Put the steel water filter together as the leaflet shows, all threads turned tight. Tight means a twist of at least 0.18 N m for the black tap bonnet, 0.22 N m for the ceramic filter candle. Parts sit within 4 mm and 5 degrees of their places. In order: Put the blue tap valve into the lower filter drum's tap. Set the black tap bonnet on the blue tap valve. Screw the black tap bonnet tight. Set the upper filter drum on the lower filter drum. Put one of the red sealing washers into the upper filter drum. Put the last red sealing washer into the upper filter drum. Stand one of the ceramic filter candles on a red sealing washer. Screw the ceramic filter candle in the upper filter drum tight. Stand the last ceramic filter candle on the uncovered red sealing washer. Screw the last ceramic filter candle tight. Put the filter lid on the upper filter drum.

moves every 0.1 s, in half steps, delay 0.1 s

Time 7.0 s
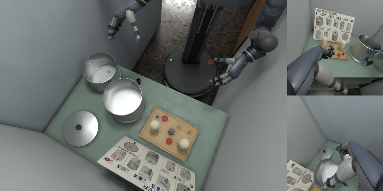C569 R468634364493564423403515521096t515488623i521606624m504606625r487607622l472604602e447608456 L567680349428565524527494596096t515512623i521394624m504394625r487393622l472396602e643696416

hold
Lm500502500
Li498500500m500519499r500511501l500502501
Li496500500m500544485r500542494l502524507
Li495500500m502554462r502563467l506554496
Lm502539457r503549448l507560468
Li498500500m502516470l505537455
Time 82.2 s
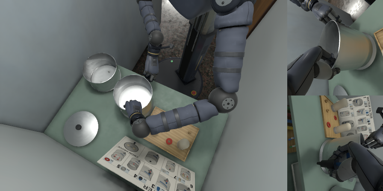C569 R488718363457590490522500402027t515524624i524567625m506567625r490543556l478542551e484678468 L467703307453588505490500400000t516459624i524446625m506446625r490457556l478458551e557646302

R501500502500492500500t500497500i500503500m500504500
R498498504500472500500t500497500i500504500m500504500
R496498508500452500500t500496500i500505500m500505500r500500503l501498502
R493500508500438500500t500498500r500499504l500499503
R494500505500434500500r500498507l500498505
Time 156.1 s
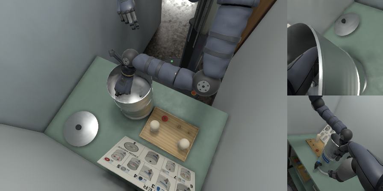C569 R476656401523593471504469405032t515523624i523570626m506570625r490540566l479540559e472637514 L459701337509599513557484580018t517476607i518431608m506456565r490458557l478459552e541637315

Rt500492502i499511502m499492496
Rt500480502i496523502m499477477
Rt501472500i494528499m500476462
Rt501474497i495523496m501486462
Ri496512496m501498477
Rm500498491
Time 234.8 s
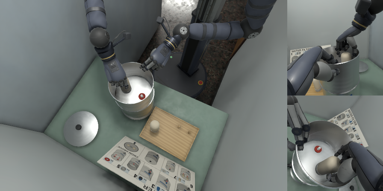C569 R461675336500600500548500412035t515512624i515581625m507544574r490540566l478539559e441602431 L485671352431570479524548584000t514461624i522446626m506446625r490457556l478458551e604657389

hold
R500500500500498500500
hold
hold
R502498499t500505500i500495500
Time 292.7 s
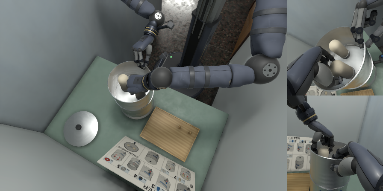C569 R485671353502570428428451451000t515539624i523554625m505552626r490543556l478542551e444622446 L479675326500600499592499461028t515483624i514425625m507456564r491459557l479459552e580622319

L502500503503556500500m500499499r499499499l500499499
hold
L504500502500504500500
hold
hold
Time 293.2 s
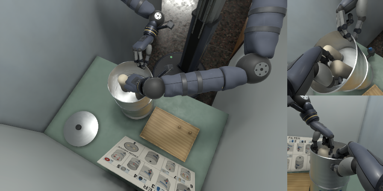C569 R485671353502570428428451451000t515539624i523554625m505552626r490543556l478542551e444622446 L479675326499600500574500433028t514483624i514425625m507455563r490458556l478458551e573620319

L501500502499496498500t501483497i503518496r500499500
L501500502499494498500t500494499i501506499
L501500502499494498500t500501500i500499500r500501500
L501500502500490500500t501502500i500498500r500501500
L500498503500464500500t501503500i500497500
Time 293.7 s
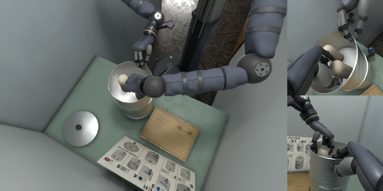C569 R485671353502570428428451451000t515539624i523554625m505552626r490543556l478542551e444622446 L480675327500600499577499436031t513485624i514423625m507455563r490458556l478458551e573620318

L497494502500436500500t501503500i500496500
L497494500498420501500t501503500i501496500m500501505r500500503l500502504
L499498496498414501500t501501500m500500506r500501504l500501503
L499498496501412502500m500500506r500501507l501502506
L502498496501412502500m500500506l501501504
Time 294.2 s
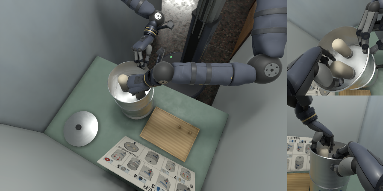C569 R485671353501570428428451451000t515540624i523554625m505552626r490543556l478542551e444622446 L479674326501600499600499494037t515488624i515418625m507456568r490459560l478460554e582622319

L502500499500406500500t500499500r500500504l500500503
L501500502499400498500m500501503r500500502l500500502
L502500503497394500500r500500502
L504502505498390501500m500500501
L500504503500388500500l501500501
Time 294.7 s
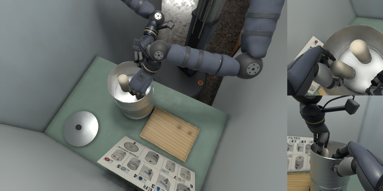C569 R485671353502570428428451451000t515540624i523554625m505552626r490543556l478542551e444622446 L480674326500600500566500575035t515488624i515418625m507457574r490460566l478461559e578635329

L498504501499396498500
L498502501498434497500
L501502502
L503502500500496497500
hold
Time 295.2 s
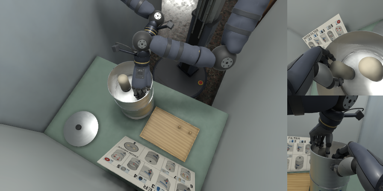C569 R485671353502570428428451451000t515540624i523554625m505552626r490543556l478542551e444622446 L480675326500600499512501599036t515488624i515418625m507456574r490460566l479461559e562642342

Lt500496500i500504500
L500498500501500502500t500495500i500505500
L502498499503500500500i500505500
Lt500501500i500505500
L502500499500502500500i500505500
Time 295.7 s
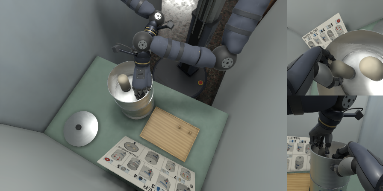C569 R485671353502570428428451451000t515540624i523554625m505552626r490543556l478542551e444622446 L480675326500600501512499599031t515486624i515423625m507456574r490460566l479461559e562642342

L500500500500504500500t500496500i500503500
L501500502500510500500t501486498i501509498m500500498r500500498l500500498
L502498503500544500500t501478496i502517496m500500497r500500497e538488468
L502498503500584500500t501477496i502520495m500500497r500500497l500500497
L502496499500604500500t501478496i503523495m500500497r500500497
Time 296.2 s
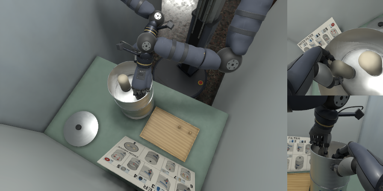C569 R485671353502570428428451451000t515540624i523554625m505552626r490543556l478542551e444622446 L480675326501600500535500594028t515483624i515425625m507456572r490460564l479461558e566641339

L500494497501610502500m500500497r500500497l501499498
L499494498501608502500t500479496m500500497r500500497l501499498e561442438
L497496500501604502500t499479496m500500497r500500497l501499498
L496496501501596502500m500500497l500500498
L497494502501590502500m500500497r500499497l500500498
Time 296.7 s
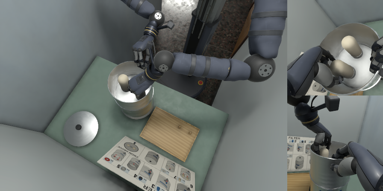C569 R485671353502570428428451451000t515540624i523554625m505552626r490543556l478542551e444622446 L480675326501600500597499524027t516483624i515425625m507456567r490460560l479460554e582629324

L498494504503588500500
L499496506503588500500m500499498l500499498
L502498506501590502500
L504500505501584502500i503524494m500499498r500499499
L502500503501554502500
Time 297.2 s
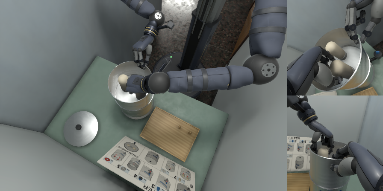C569 R485671353502570428428452451000t515539624i523554625m505552626r490543556l478542551e444622446 L480675326500600500584500446028t513482624i514424625m507455563r490459557l478459551e578620318

hold
L504500502502504499500t503479496r499499499l500499500
hold
L503500500500500500500
hold
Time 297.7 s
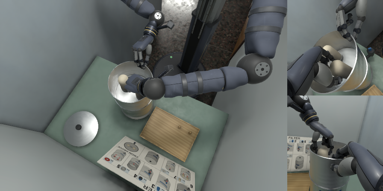C569 R485671353502570428428452451000t515540624i523554625m505553626r490543556l478542551e444622446 L480675326500600501574501433028t513483624i514425625m507455562r490457556l478458551e573619318

Lt502484497i503518496
L501500502500498500500t501495499i501506499
L501500502499494498500t500501500i500499500
L503500500499494498500t500502500i500498500
L501500502500490500500t500503500i500497500
L500498503500462500500t501504500i500496500
L497494502500434500500m500501505r500500503l501502503
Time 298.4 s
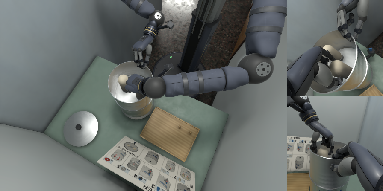C569 R485671353502570428428451451000t515540624i523554625m505553626r490543556l478542551e444622446 L480675327500600501577500436032t513486624i514422625m507455562r490457556l478458551e574619318

L497494500500420500500t502501500i501498500m500502507r500501504l500501503
L498496497500414500500m500501508r500502507l500501504
L499500496500412500500m499500506r500501504l500501502
L500500497500410500500m499500504r500499503l500500502
Rt501520492i498490496 L503500500500406500500m500500503r500500502l501502503
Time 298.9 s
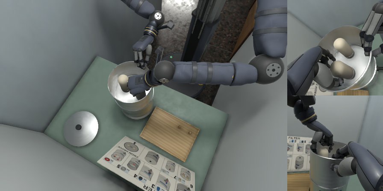C569 R485671353502570428428451451000t515540624i523554625m505553626r490543556l478542551e444622446 L480674326501600501600499503035t515488624i515418625m506456571r490459562l478460555e583622319

L504500502497400500500r500500502
L502500503497392500500l501501503
L501502504499388498500r500500501
L500504503500386497500r500501501
L500504500499394498500
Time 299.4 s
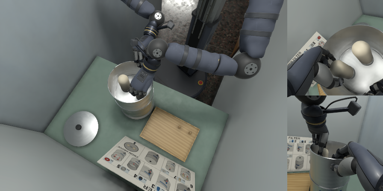C569 R485671353502570428428451451000t515540624i523554625m505553626r490543556l478542551e444622446 L480674326500600501557500582035t515488624i515418625m506456574r490459565l479461559e574636331

L500504500499432498500
L501502502
L503500500500496497500
hold
Lt500496500i500504500
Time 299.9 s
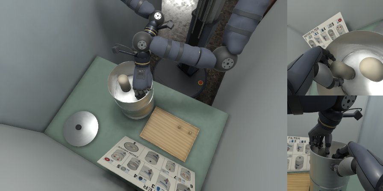C569 R485671353502570428428451451000t515540624i523555625m505553626r490543556l478542551e444622446 L480675326500600500509500600035t515488624i515418625m506456574r490460566l479461560e562641340

L498500501499500498500t500495500i500505500
L497498502t500495500i500505500
L498498501t500501500i500505500
L500500500500502500500i500505500
L502500499500504500500t501493499i501507499m500500499l500500499
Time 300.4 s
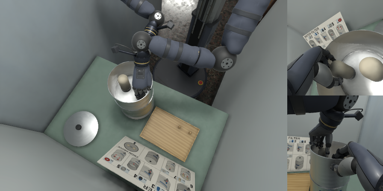C569 R485671353502570428428451451000t515540624i523555625m505553626r490543556l478542551e444622446 L480675326501600500509500600031t514486624i515423625m506456574r490460566l479461560e561641341

L501500502500512500500t502482498i502513498m500500497r500500497l501500498
L502498503500546500500t502475496i502519496l501500497e540486469
L502498503502584499500t501477496m500500497r500500497
L501498502502606499500t501477495i503523494m500500497r500500497l501500497
L500496497503612500500m500500497e577450436
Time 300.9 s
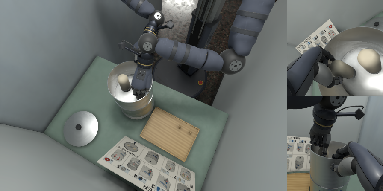C569 R485671353502570428428451451000t515540624i523555625m505553626r490543556l478542551e444622446 L480675326501600500542500591027t515483624i515425625m506456571r490460563l479461557e569638335

L499496498501610502500m500500497r500500497l500500498
L497496500501604502500m500500497r500499497l500500498
L496496501503598500500
L497496502503592500500m500500497r500499498l500499498
L498496504503588500500
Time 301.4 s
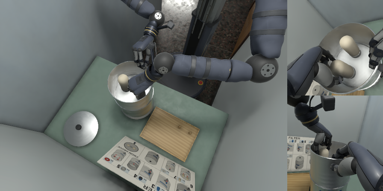C569 R485671353502570428428451451000t515540624i523555625m505553626r490543556l478542551e444622446 L480675326502600499599498516027t515483624i515425625m507456566r490459559l479461553e583625321

L501496507503588500500
L502498506503590500500m500499498r500499499l500499499
L504500505503586500500
L502500503503554500500
L502500503500520500500r499499499l500499499
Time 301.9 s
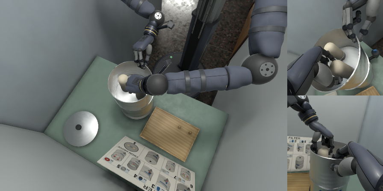C569 R485671353502570428428452451000t515540624i523554625m505553626r490543556l478542551e444622446 L480675326501600500580499440028t514483624i515425625m507455563r490458557l478459552e575618317

L504500502500504500500
hold
hold
L502500503500498497500t502483497i502518496
L502500503500494497500t501494499i501506499
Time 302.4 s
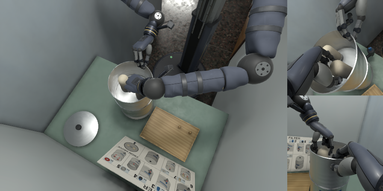C569 R485671353502570428428452451000t514540624i523554625m505553626r490543556l478542551e444622446 L480675326500600500574500433028t513483624i515425625m507455562r490458556l478458551e573618317

L502500503499494498500t500501500i500499500
L504500502500490500500t500502500i500498500
L503500500500474500500t501503500i500497500
L500500500500462500500t501503500i500496500
L500500500500472500500t501503500i500496500m500501505r500500503l501501504
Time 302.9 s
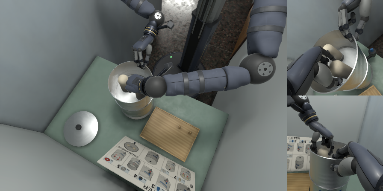C569 R485671353502570428428451451000t514540624i523555625m505553626r490543556l478542551e444622446 L480675327501600500581500441032t513486624i515422625m507455562r490458556l478458551e575619317

L500500500500488500500t501501500i500498500m500501506r500501504l500501503
Lm500500507r500502507l501502506
Lt501500500m500500506l500500503
Lt501500500m500500505r500499503l500500503
Lr500500502l500500502
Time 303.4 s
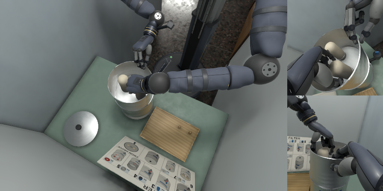C569 R485671353502570428428451451000t514540624i523555625m505553626r490543556l478542551e444622446 L480675327501600500588500452036t514488624i515419625m507456571r490460563l478460556e578619317

Lm500500502r500500502
L502500499
Lr500501501l501500501
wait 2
L500498503t500495500i500505500l500501501
L500496503498500501500
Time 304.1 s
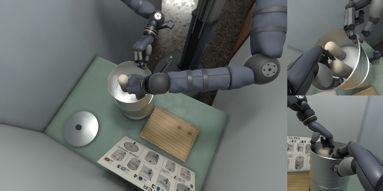C569 R485671353502570428428451451000t514540624i523555625m505553626r490543556l478542551e444622446 L480675326501600500588500452035t515488624i515419625m506456574r490460566l479460559e578619317

L500498503498502501500t500495500i500505500
Lt500496500i500499500
L501500502500504500500i501505500
L501500502500508500500t501489498i502514498m500500497r500499498l501499498
L501500502500526500500t502482497i503522496r500500497
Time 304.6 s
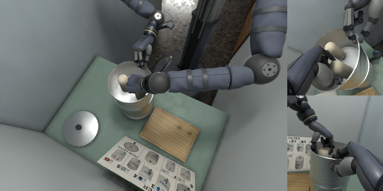C569 R485671353502570428428451451000t514540624i523555625m505553626r490543556l478542551e444622446 L480675327500600500587500451030t515483624i515421626m506456574r490460566l478461560e578619317

L500500500500540500500t502480496i503522495m500500497l501499497
L500500500500530500500t501479496i502523495m500500497r500500497
L501498502500512500500m500500497r500500497l501500498
Lm500500497r500500497l500500498
Lt502478495m500500497r500500497l500500498
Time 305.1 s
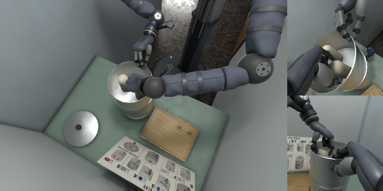C569 R485671353502570428428452451000t514540624i523555625m505553626r490543556l478542551e444622446 L480675327500600500574500433028t515482624i515423625m507456569r490460562l479460556e573619317

Lt501483497i502517497
L500500500500498500500t501494499i501506499m500500501r500500501l501500500
L500500500500496500500t500501500i500499500m500500502l500500501
L500500500500494500500t500502500i500498500
L500500500500490500500t500503500i500497500l500500501
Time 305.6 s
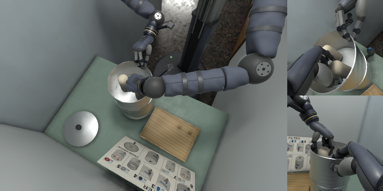C569 R485671353502570428428451451000t514540624i523555625m505553626r490543556l478542551e444622446 L480675327500600500575500434029t515483624i515422625m507456568r490460560l479460555e574619317

L500498500500478500500t500503500
L500498500500462500500i500498500
L501500502500452500500t500502500i500499500m500500502r500500502l501500501
L501500502501450502500m500500504r500500503l500500502e529496495
L500498503501468502500m500500504r500499503
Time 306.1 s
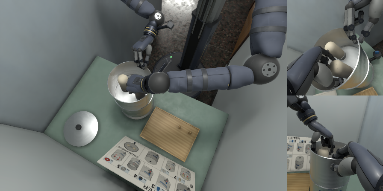C569 R485671353502570428428451451000t514540624i523555625m505553626r490543556l478542551e444622446 L480675326501600500590499456034t515487624i514419625m507456569r490460561l478460556e579619317

Lm500500503r500500502l500500502
L500500500r500500502
Lm500500501
Ll501501501
Lm500500501r500500501
Lt500495500i500505500
L498500501497500500500
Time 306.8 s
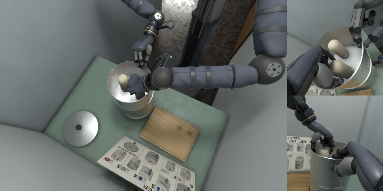C569 R485671353502570428428451451000t514540624i523555625m505553626r490543556l478542551e444622446 L480675327500600500595500469035t515487624i514419625m507456574r490460566l479461559e581618317

Lt500495500i501500500
L500500500500502500500t500496500
Li501505500
L500500500500504500500t501489499i501514499m500500497r500499498l500499498
L498500501500518500500t502482496i502521496r500500497l500500497
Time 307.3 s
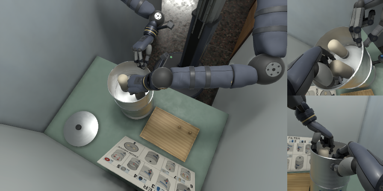C569 R485671353502570428428451451000t514540624i523555625m505553626r490543556l478542551e444622446 L480675327500600500595500468029t515482624i515420625m506456574r490460566l479461559e581618317

L501500502499544498500t501479496i502522496m500500497r500500497l501500497
L501500502499566498500t501478495i502523495m500500497r500500497l501500498
L501500502502578499500m500500497r500500497l501499498
L501500502500566500500m500500497r500500497l500500498
L501500502500534500500m500500497r500500497l500500498
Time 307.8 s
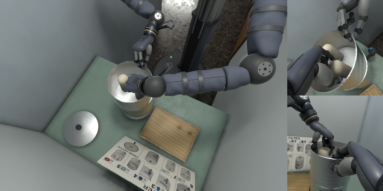C569 R485671353502570428428451451000t514540624i523555625m505553626r490543556l478542551e444622446 L480675327501600499572499431027t515481624i514423625m507456569r490460562l479460555e572617317

hold
Lt501478495m500500497r500499497l500499498
hold
L500500500500498500500t501489498i502511499m500500499r500500499
L500500500500496500500t501500500i500501500m500500502r500501502l500501501
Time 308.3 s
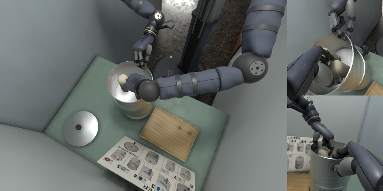C569 R485671353502570428428451451000t514540624i523555625m505553626r490543556l478542551e444622446 L480675327500600499561499421027t515481624i514423625m507456565r491459558l479460552e569617317

L501500502500494500500t500501500i500499500m500500502
L501500502500494500500t500502500i499497500r500500501
L500500500500482500500t501503500i500496500
L500500500498456501500
L500500500498438501500t500503500i500499500
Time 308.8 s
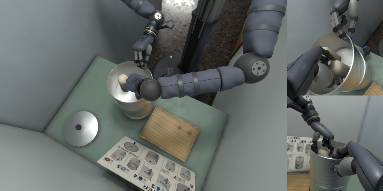C569 R485671353502570428428451451000t514540624i523555625m505553626r490543556l478542551e444622446 L480675327501600500567499426032t515484624i514419625m507456567r491460559l479461553e571618317

L500498500500432500500i501501500m500500504r500500503l500500502
L500498500501446502500m500500506r500500504l501501503
L500498503501472502500t500501500r500501503l500500504
Lm500500503r499500502l500500503
Lm500500502r499500502l500500503
